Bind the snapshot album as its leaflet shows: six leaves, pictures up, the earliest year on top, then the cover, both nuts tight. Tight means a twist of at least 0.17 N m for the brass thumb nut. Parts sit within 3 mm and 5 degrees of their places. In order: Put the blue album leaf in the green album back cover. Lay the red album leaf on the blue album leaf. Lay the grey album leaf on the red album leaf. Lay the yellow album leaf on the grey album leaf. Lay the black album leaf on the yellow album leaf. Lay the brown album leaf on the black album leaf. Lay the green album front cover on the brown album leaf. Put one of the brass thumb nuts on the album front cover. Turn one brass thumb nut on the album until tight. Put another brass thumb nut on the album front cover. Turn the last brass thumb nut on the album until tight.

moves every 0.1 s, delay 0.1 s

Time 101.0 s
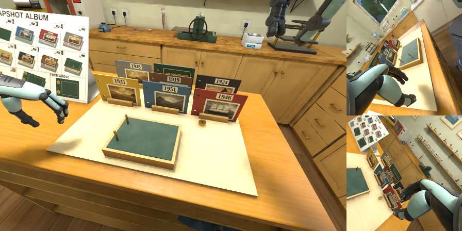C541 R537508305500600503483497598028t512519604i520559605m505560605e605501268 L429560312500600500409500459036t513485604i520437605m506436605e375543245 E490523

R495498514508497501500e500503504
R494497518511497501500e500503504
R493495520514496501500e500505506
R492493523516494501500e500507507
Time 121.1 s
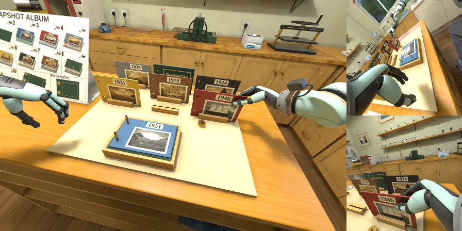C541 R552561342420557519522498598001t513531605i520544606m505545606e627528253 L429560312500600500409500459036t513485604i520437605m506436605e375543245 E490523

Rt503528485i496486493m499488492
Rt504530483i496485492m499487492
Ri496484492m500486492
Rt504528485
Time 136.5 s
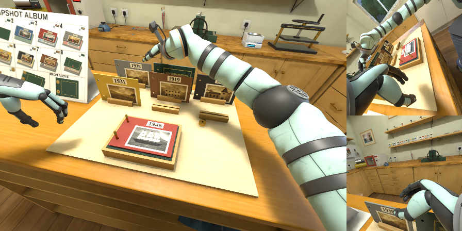C542 R476549392421558518521498598028t512519604i520559605m505560605e556541307 L429560311500600500409500459036t513485604i520437605m506436605e375543244 E490523

hold
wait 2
R502498498
R503498497
hold
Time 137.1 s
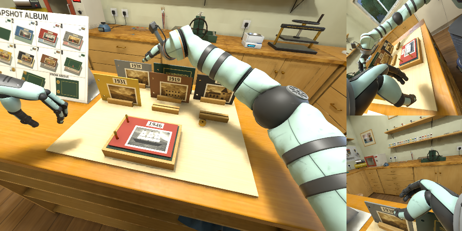C542 R476549392420558518521498598028t512519604i520559605m505560605e557541307 L429560312500600500409500459036t513485604i520437605m506436605e375543245 E490523

hold
hold
R499506499t500505500i500495500m500495500
R497513500
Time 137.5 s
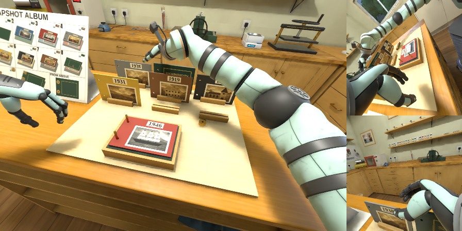C542 R476549392420558518521498598028t512519604i520559605m505560605e556542308 L429560312500600500409500459036t513485604i520437605m506436605e375543245 E490523

R496516500t500505500i500494500m500495500
R496517500t500504500i500494500m500494500
R497517500500501501500t500504500i500494500m500495500
R498514500t500504500i500494500m500494500
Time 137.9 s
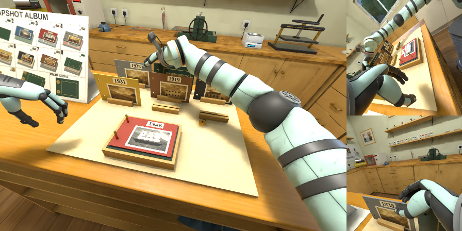C542 R474557393420558518521498598014t513525604i520552606m505553606e555546308 L429560312500600500409500459036t513485604i520437605m506436605e375543245 E490523

R499508499t500504500i500494500m500494500
Rt500504500i500494500m500494500
Rt500504500i500494499m500494499
Rt500504500i500496499
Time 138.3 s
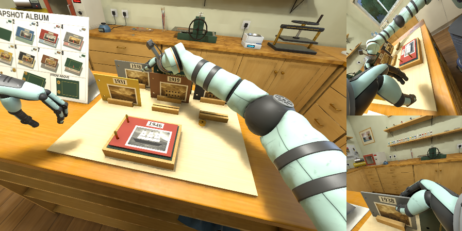C541 R473560393421558519522498598003t513530604i520545606m505545606e554547309 L429560312500600500409500459036t513485604i520437605m506436605e375543245 E490523

Rt500505499i499496499
Rt502517493i497492497m500493496
Rt503527486i496486493m499488492
Rt504529484i495484492m499486491
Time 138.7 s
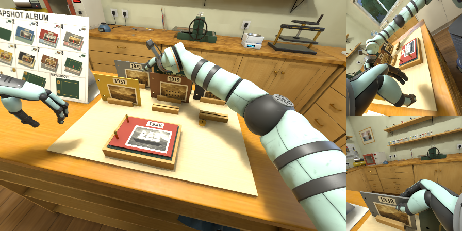C541 R473560393421558519522498598000t513532605i520543606m505544605e554547308 L429560312500600500409500459036t513485604i520437605m506436605e375543245 E490523

Rt504529484i497483491m498486491
hold
Ri496484492m499486492
R501500499
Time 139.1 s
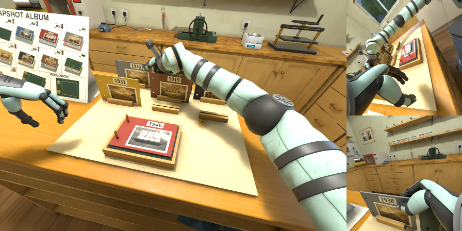C541 R473560393421558519522498598000t513533604i519543605m505543605e554547308 L429560312500600500409500459036t513485604i520437605m506436605e375543245 E490523

R501492499
R501482499
R501474498
R501474496
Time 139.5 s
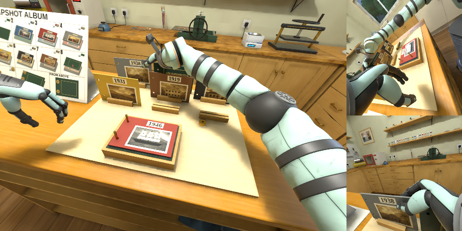C542 R473553393420558519522498598000t513533604i519543605m505543605e553543307 L429560311500600500409500459036t513485604i520437605m506436605e375543244 E490523

R501484496
hold
hold
R502499499
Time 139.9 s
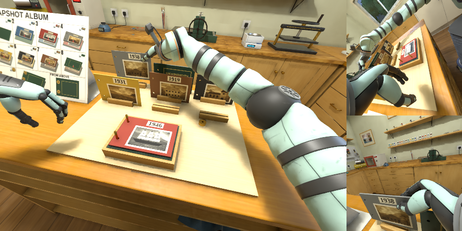C542 R473550393420557519522498598000t513533604i519543605m505543605e553541307 L429560312500600500409500459036t513485604i520437605m506436605e375543245 E490523

R502496498
R503486496499500503500
R505475494496500507500
R507463493494500510500
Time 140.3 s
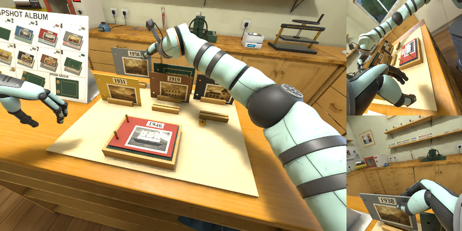C542 R473546392418555518522501598000t513533604i519543605m505543605e553540307 L429560311500600500409500459036t513485604i520437605m506436605e375543244 E490523

R508454492492499512500
R508454487489499512500
R509460483488499511500
R511476477485499508500
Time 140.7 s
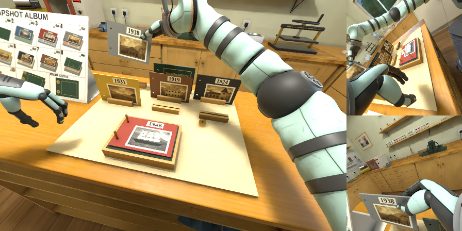C542 R476525387409541509519521596000t513533604i519543605m505543605e555531306 L429560312500600500409500459036t513485604i520437605m506436605e375543245 E490523

R512491471483499504500
R512501469482498501500
R512506468481498500500
R512508467481498500500
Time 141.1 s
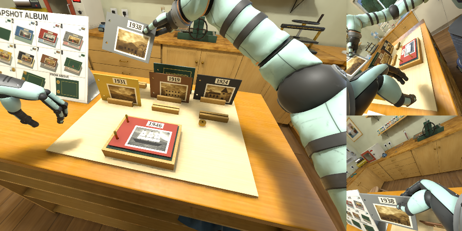C542 R480524376408538499517544588000t513533604i519543605m505543605e562529305 L429560312500600500409500459036t513485604i520437605m506436605e375543245 E490523

R512508467482497500500
R512508467481497499500
R511509467481497499500
R511510468481497499500
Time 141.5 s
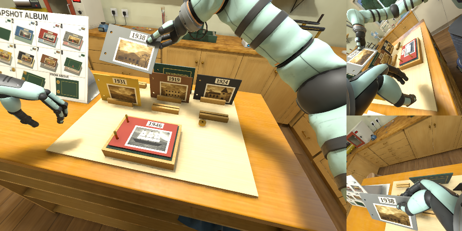C542 R485528361408536486515567573000t513533604i519543605m505543605e571529304 L429560312500600500409500459036t513485604i520437605m506436605e375543245 E490523

R512511468481498499500
R512513468481498499500e511510500
R512516468481498499500
R511520469481498498500
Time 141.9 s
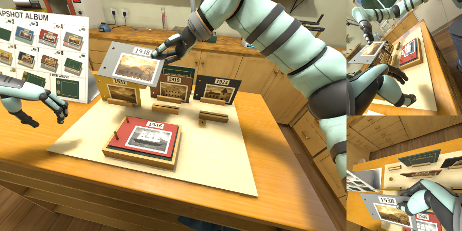C541 R490534347408531474514584552000t513533604i519543605m505543605e578532303 L429560312500600500409500459036t513485604i520437605m506436605e375543245 E490523

R511524470481499498500
R512526471481500498500
R512528470481499497500
R512528470481499497500
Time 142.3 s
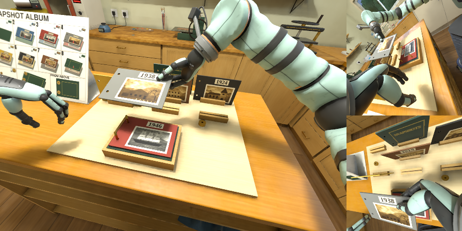C541 R494544334409525466516595526000t513533604i519543605m505543605e586538302 L429560312500600500409500459036t513485604i520437605m506436605e375543245 E490523

R511528471482500497500
R509524476485500497500
R507520482488499498500
R504514490493499499500
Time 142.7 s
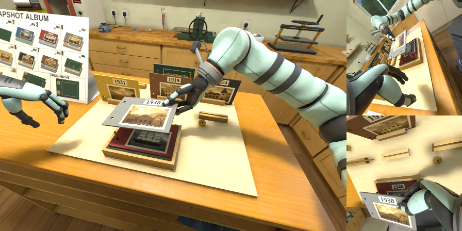C541 R499557322410519461520598500000t513533604i519543605m505543605e593547300 L429560312500600500409500459036t513485604i520437605m506436605e375543245 E490523

R501507496
R500502498
hold
R501499499
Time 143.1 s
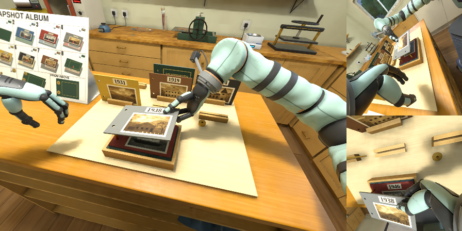C541 R499559321410518460520598499000t513533604i519543605m505543605e593548300 L429560312500600500409500459036t513485604i520437605m506436605e375543245 E490523

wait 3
R500498499
R499498499
hold
hold
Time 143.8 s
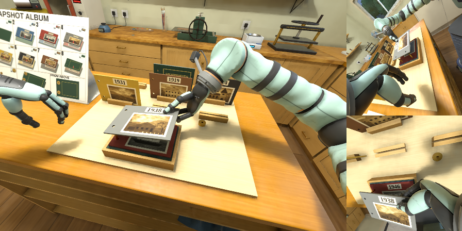C541 R499559322410518460520598499000t513533604i519543605m505543605e593548300 L429560312500600500409500459036t513485604i520437605m506436605e375543245 E490523

R501499499
hold
R501500499
R501504500500498501500
R501504500501497501500
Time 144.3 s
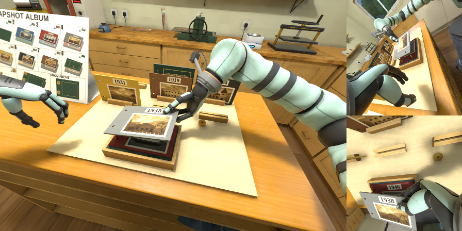C541 R499559322410518459520598499000t513533604i519543605m505543605e593548300 L429560312500600500409500459036t513485604i520437605m506436605e375543245 E490523

R500501499
hold
hold
hold
R501500499
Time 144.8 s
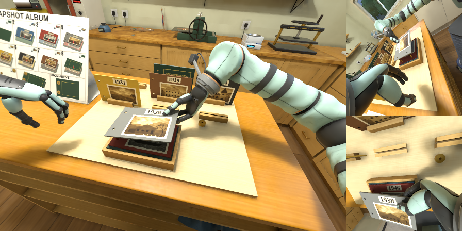C541 R499561322411518457520598500000t513533604i519543605m505543605e593549300 L429560312500600500409500459036t513485604i520437605m506436605e375543245 E490523

R501502499499499500500
R501502499
R501502499500500500500t503528485i496485493
R501502499
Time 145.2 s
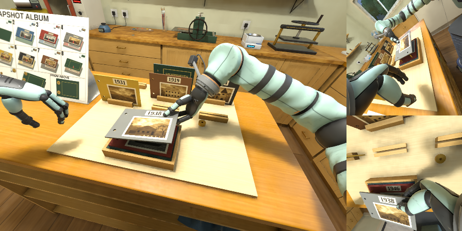C541 R499562322412518457520598499000t513533604i519543605m505543605e593549300 L429560312500600500409500459036t513485604i520437605m506436605e375543245 E490523

R500503498
R500504498i495487494m498485491
R501503499
R501501499
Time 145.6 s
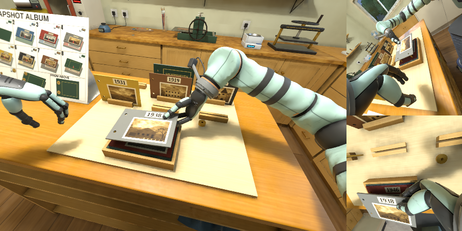C541 R499564322412518457520598499000t513533604i522542605m506544605e593551300 L429560312500600500409500459036t513485604i520437605m506436605e375543245 E490523

Ri494490495m498484490
hold
hold
R500495499t504528485i496485493m499485491
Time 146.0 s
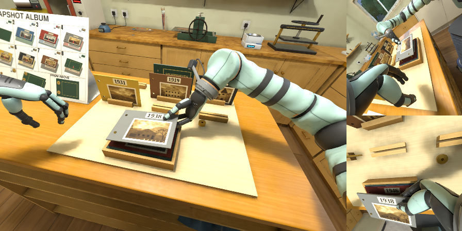C541 R499564322412518457520598499000t512533604i520543606m505543605e593551300 L429560312500600500409500459036t513485604i520437605m506436605e375543245 E490523

R501491499
R501490499i496484492
R501490499
hold
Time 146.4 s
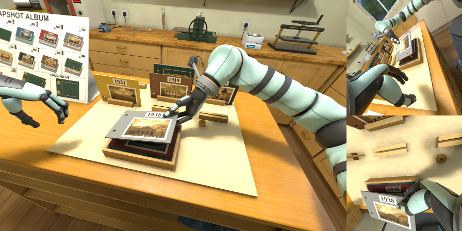C541 R499562322412518457520598499000t513533604i520543606m505543605e593549300 L429560312500600500409500459036t513485604i520437605m506436605e375543245 E490523

Ri495486494
R502498499
hold
hold
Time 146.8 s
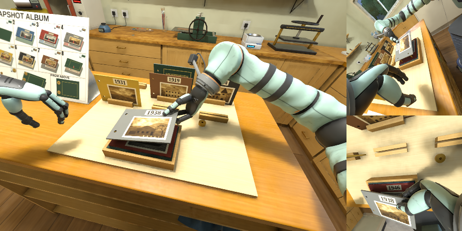C541 R499561322412518457520598499000t513533604i521543606m505543605e593549300 L429560312500600500409500459036t513485604i520437605m506436605e375543245 E490523

R502499498
R502500498
R501501499500500500500
R501502499
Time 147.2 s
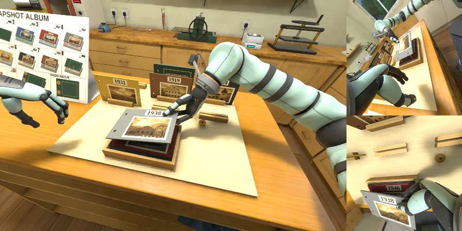C541 R499561321412518457520598499000t513533604i521543606m505543605e593549300 L429560312500600500409500459036t513485604i520437605m506436605e375543245 E490523

hold
hold
hold
R501494499
R501489499
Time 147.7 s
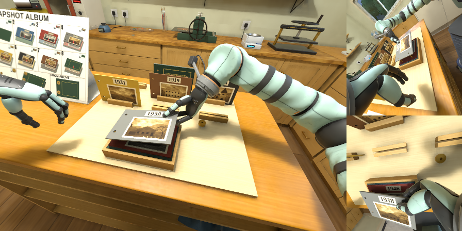C541 R499562322412518457520598499000t513533604i521543606m505543605e593549300 L429560312500600500409500459036t513485604i520437605m506436605e375543245 E490523

R501487498
R501487498
R502491499
hold
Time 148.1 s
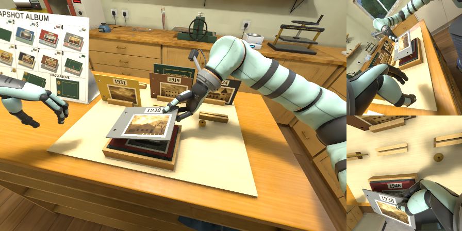C541 R499557321412518457520598500000t513533604i521543606m505543605e592547300 L429560312500600500409500459036t513485604i520437605m506436605e375543245 E490523

hold
hold
Ri495485493m499487492
hold
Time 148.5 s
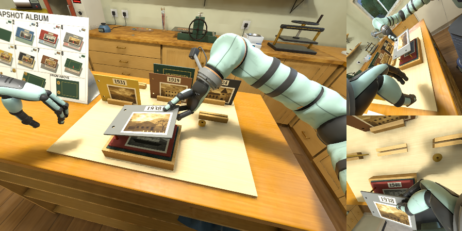C541 R499557321412518457520598499000t513533604i521543606m505543605e592547300 L429560312500600500409500459036t513485604i520437605m506436605e375543245 E490523

hold
Ri496484492m498486491
hold
R500499499
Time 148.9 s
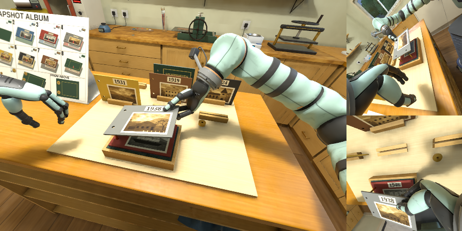C541 R499557321412518457520598499000t513533604i519543606m506543605e592547300 L429560312500600500409500459036t513485604i520437605m506436605e375543245 E490523

R500504499500501502500
R501509499501501505500
R501510499501501504500
R501508499
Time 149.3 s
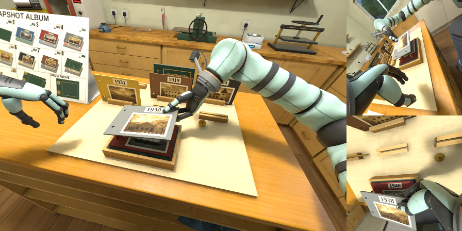C541 R499559322411515458517599500000t513533604i520542606m506543605e594549300 L429560312500600500409500459036t513485604i520437605m506436605e375543245 E490523

R501505499
R500503499
R500502499
R501503499
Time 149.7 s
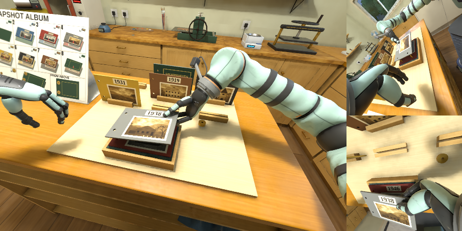C541 R499562322410514458516599500000t513533604i520542606m506543605e594552299 L429560312500600500409500459036t513485604i520437605m506436605e375543245 E490523

R501503499
R500503498
R500502498
hold
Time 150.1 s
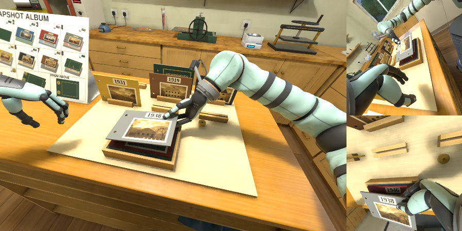C541 R499564322410514458516599500000t513533604i520542606m506543605e594552299 L429560312500600500409500459036t513485604i520437605m506436605e375543245 E490523

hold
R501501499499500498500t503524489i497488495m498489494
R501503499499500497500t501509497i499495498m499496498
R500502499500500497500t500499500i499500500m499500500
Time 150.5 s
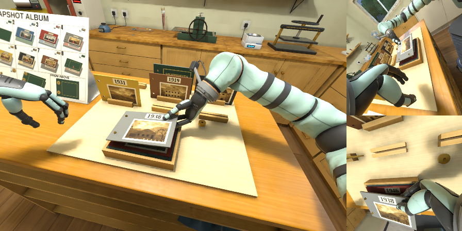C541 R499565322410515458517599499000t513533604i521542606m506543605e594552299 L429560312500600500409500459036t513485604i520437605m506436605e375543245 E490523

R500500499500500497500i498502500m499501500
Rt500499500i500502500m500502500
R502498499t500499499i500503500m500502499
R506498498t500496500i500506500m500507500
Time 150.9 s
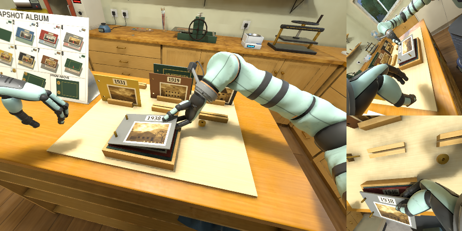C541 R499566322411518458521598499002t513530604i520544606m506544605e593551300 L429560312500600500409500459036t513485604i520437605m506436605e375543245 E490523

R509498497t500490500i500512500m500514500
R514499497t500489500i500514500m500518499
R520499497t500493500i500510500m499516499
R525499498m499513500
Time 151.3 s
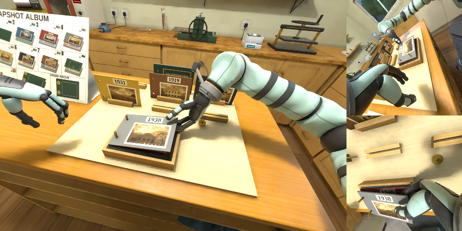C541 R504566321411519458521598499024t513520604i520557606m506557604e598551297 L429560312500600500409500459036t513485604i520437605m506436605e375543245 E490523

R524496499501500500500m499503501
R508488505507499499500m500496501
R490481511513498499500
R481477514516498499500m501496500
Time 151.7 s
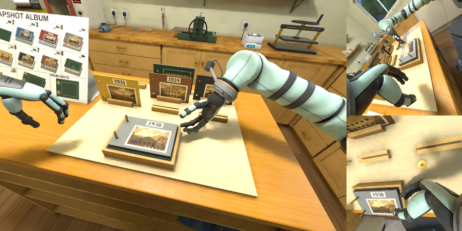C541 R510564322411521459521598503031t513519604i520560606m505564605e601549294 L429560312500600500409500459036t513485604i520437605m506436605e374543245 E490523

R479477515517499498500
R480476515518499498500m500499500
R481476514519499499500
R481477514518499499500
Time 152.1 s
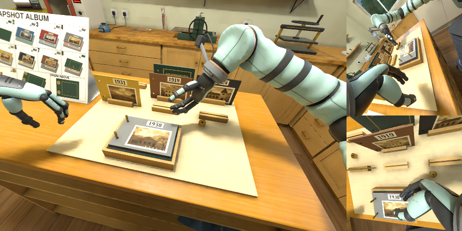C541 R501554330413535464524592532029t513519604i520560606m505560605e592540300 L429560312500600500409500459036t513485604i520437605m506436605e375543245 E490523

R481478514518499499500
R481480514518499498500
R481483513518499498500
R482486513518499499500
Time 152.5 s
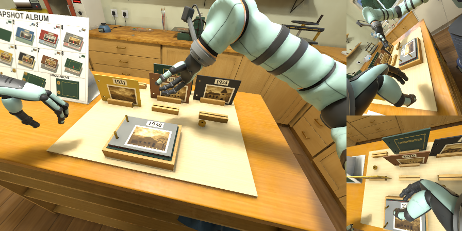C541 R493546336415545471525581553029t513519604i520560606m505560605e585535302 L429560312500600500409500459036t513485604i520437605m506436605e375543245 E490523

R484488513518499499500
R484491512518499499500
R484493511519499499500
R485495511519499499500
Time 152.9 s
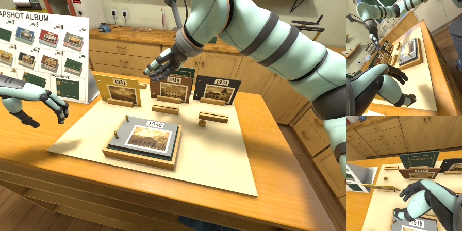C541 R484542344417554484525560576029t513519604i520560606m505560605e578530303 L429560312500600500409500459036t513485604i520437605m506436605e375543245 E490523

R485496511518499499500
R486496512518499499500
R486498512518499499500
R486499511518499499500
